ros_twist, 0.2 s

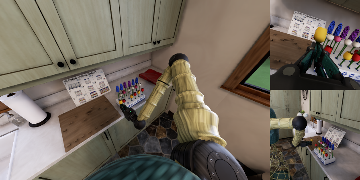R 622 -224 145, 98 14 -14, 14 -99 0, 5. Base. Camera 123 -46 771, 65 -41 -64, -53 -85 0

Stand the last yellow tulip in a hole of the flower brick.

twist: {linear: {x: 0.048, y: -0.232, z: 0.001}, angular: {x: 0.05, y: -0.33, z: 0.01}}
gripper: {position: 0.000}
cmd_vel: {linear: {x: 0.000, y: 0.000}, angular: {z: 0.00}}
